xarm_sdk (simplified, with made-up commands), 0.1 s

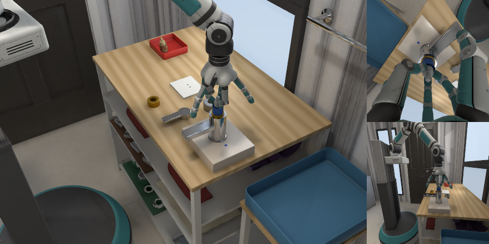R 520 -434 190, 2 3 -100, 35 94 3, 17, tips 0 -15 144, 89 -29 145, 10 14 145, -10 14 145, -96 -31 142. Base. Camera -138 -1143 937, 45 61 -65, 78 -62 -4
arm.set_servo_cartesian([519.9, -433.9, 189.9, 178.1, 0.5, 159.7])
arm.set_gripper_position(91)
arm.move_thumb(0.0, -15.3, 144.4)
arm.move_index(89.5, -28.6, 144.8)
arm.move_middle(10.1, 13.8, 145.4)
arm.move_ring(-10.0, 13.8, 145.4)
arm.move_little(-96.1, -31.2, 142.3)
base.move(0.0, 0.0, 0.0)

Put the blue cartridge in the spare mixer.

arm.set_servo_cartesian([518.7, -433.0, 180.1, 178.0, 0.3, 159.7])
arm.set_gripper_position(13)
arm.move_thumb(0.0, 13.7, 121.5)
arm.move_index(89.8, -28.8, 144.6)
arm.move_middle(-9.8, -11.1, 121.7)
arm.move_ring(9.8, -10.3, 122.6)
arm.move_little(-96.0, -31.1, 142.4)
